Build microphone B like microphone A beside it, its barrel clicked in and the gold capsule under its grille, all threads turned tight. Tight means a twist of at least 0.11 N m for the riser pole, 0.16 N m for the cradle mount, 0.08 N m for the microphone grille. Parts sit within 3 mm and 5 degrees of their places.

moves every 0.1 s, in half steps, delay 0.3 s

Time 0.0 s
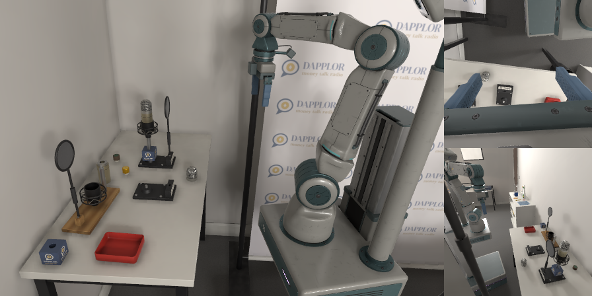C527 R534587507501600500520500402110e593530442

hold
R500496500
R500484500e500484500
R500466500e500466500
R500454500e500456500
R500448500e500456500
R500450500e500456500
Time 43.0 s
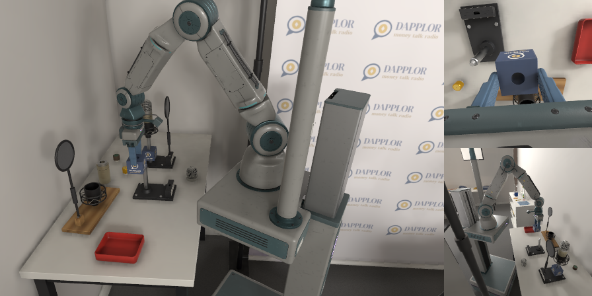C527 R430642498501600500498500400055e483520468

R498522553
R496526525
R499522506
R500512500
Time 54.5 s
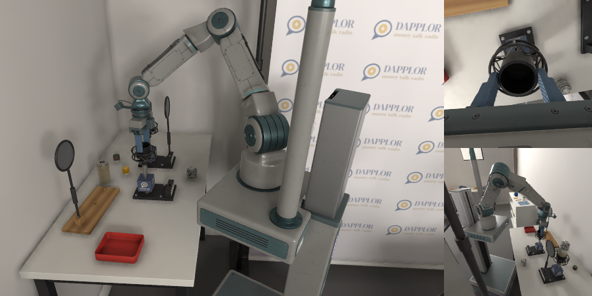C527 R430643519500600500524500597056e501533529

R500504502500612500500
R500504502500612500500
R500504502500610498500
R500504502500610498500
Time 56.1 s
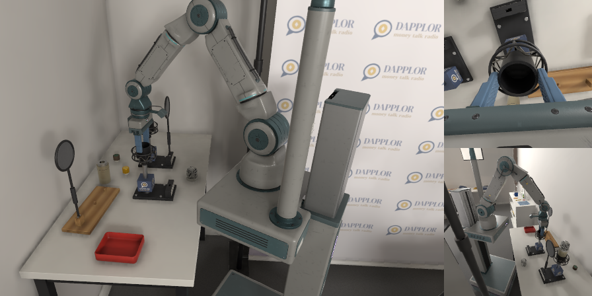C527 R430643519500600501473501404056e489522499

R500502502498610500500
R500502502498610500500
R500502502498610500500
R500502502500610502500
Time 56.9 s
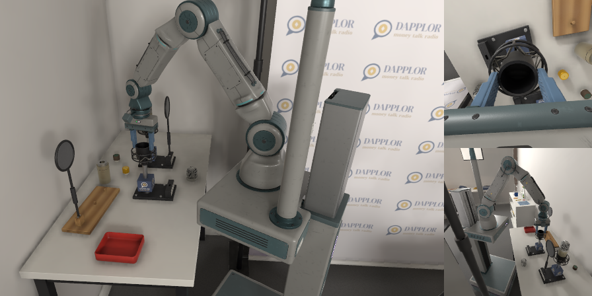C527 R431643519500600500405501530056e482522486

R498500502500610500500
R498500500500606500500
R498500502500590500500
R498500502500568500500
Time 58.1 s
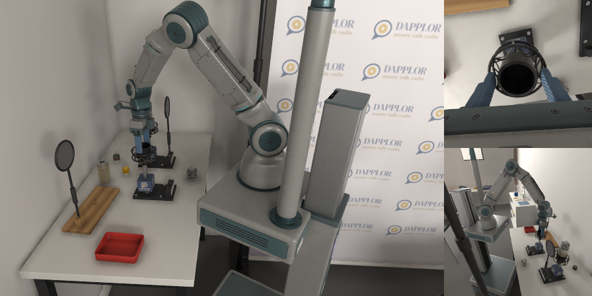C527 R431643519500600500514500599066e476525472

R500498500500422500500
R502498500500402500500
R502498500500394500500
R500498500500392500500e520488539
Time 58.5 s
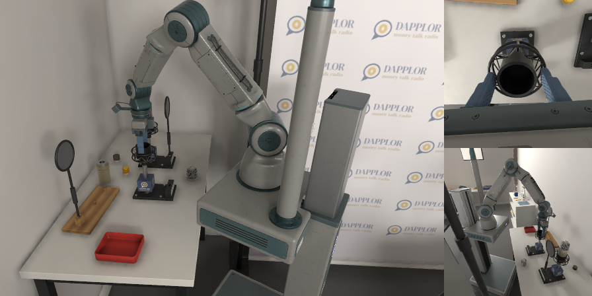C527 R431644519500600500496500600066e477525474

R500498500500392502500
R500500502500392502500
R500500500500392500500
R500500500500392500500
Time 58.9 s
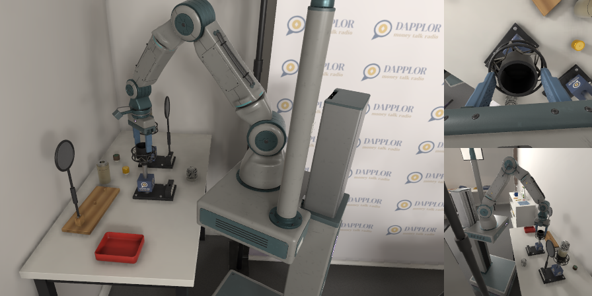C527 R431643519500600500422500563066e480523481

R500500500500392500500
R500500500500392500500
R500500500500392500500
R500500500500392500500
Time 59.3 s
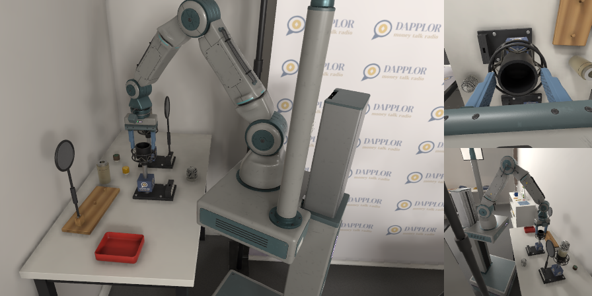C527 R431643519500600500401500488066e484522488

R500500500500392502500
R500500500500392502500
R502500500502392500500
R502500500502392500500
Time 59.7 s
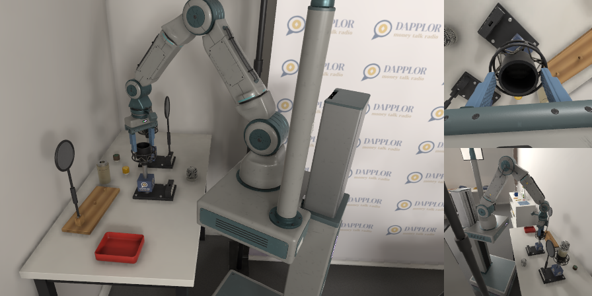C527 R431643519500600500439500421066e486522495

R500500500500392500500
R500500502500392500500
R500500502500392500500
R500500500500392500500
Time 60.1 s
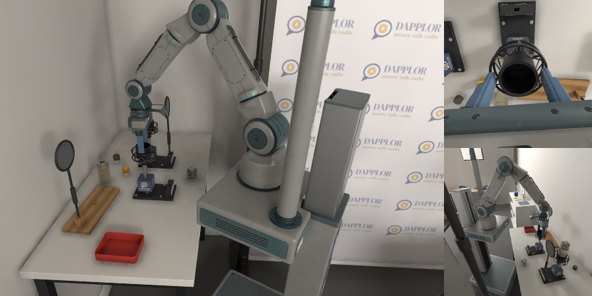C527 R431643519500600500514500401066e489522501

R500500500500392500500
R500500500500392500500
R500500500500392500500
R500500500500392502500
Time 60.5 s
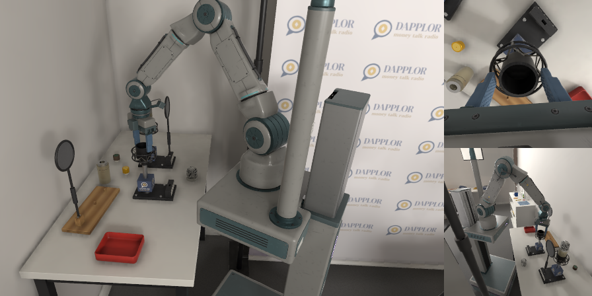C527 R431643519500600500581500441066e492523508

R500500500500392502500
R502500500500392500500
R502500500500392500500
R500500500500392500500
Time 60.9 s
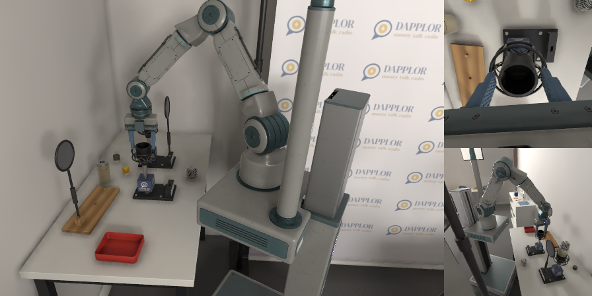C527 R430643519500600500599500516066e495526515

R500500500500392500500
R500500500498394500500
R500500500498412500500
R500500502500434500500
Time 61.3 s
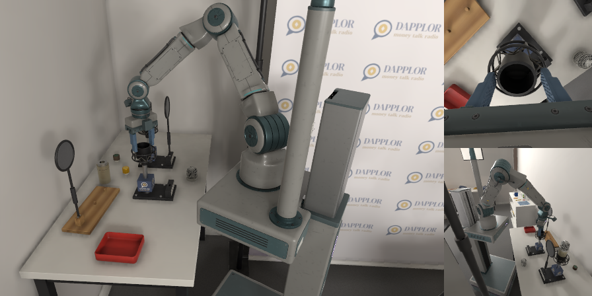C527 R430643519500600501557500582066e499529522

R500500500500462500500
hold
hold
R500502500500502502482
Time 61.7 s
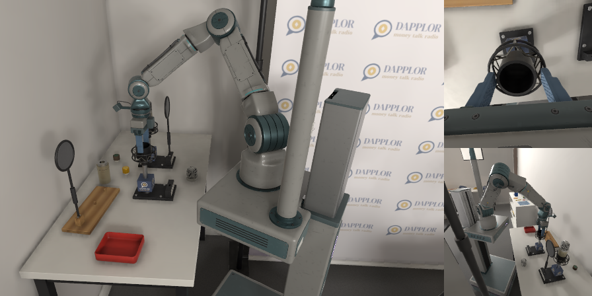C527 R430643519500600500502500600066e501534529

hold
hold
R500500502
R500500502500504500492
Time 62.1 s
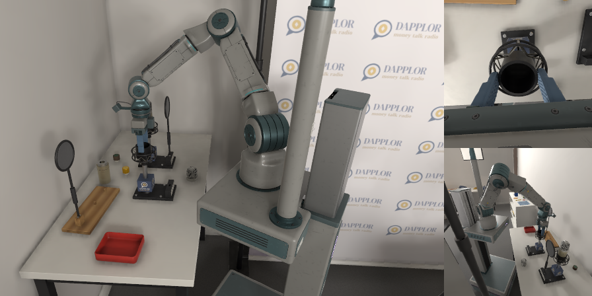C527 R430643519500600500500500600056e501534530

R500500502500524500500
R500500502500550498500
R500500502500578498500e490486477
R500502502500598500500
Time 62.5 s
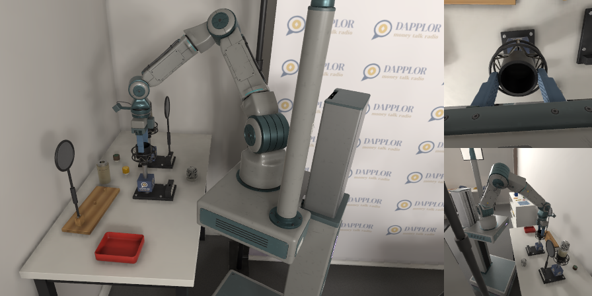C527 R430643519500600500503500600056e502534530

R500502502500608500500
R500502502500610498500
R500502502500610498500
R500502502502610498500
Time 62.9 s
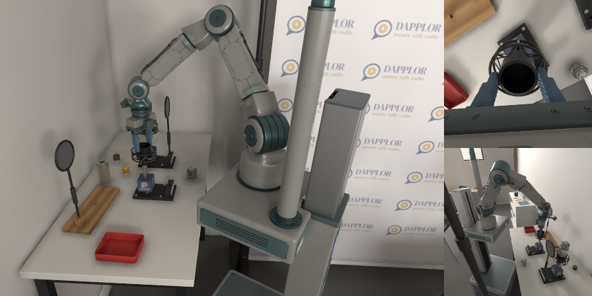C527 R430643519500600500558501581056e500531525

R501502504502610498500
R501502504502610498500
R501502504500610498500
R501502504500610498500
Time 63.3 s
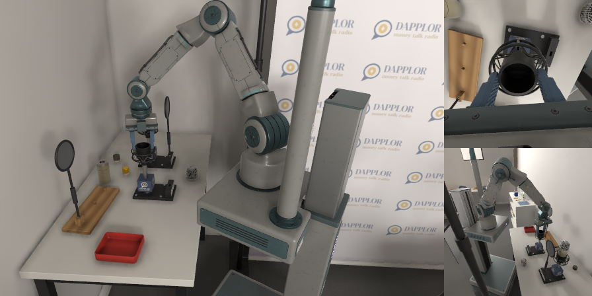C527 R430643519500600500599500515056e496527517

R500502502500610498500
R502502502500610498500
R502502502499610496500
R502502502497608496500
